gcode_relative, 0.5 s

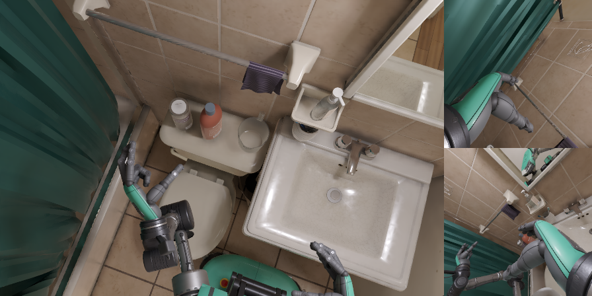R 290 25 1323, 13 99 -10, 98 -14 -14, 96, tips 15 -12 123, 21 106 124, 4 106 125, -13 107 122, -28 104 102. L 408 430 1387, 100 -3 -7, -5 -94 -33, 96, tips 15 12 123, 23 -106 124, 6 -106 125, -10 -40 66, -21 -39 60. Camera 301 235 2189, 22 7 -97, 33 -94 0

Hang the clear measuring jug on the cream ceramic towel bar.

T1 G91 G1 X-1.5 Y0.2 Z0.3
T2 G91 G1 X-1.1 Y0.0 Z-0.6 A0.1 B-0.2 C0.0 S96.0
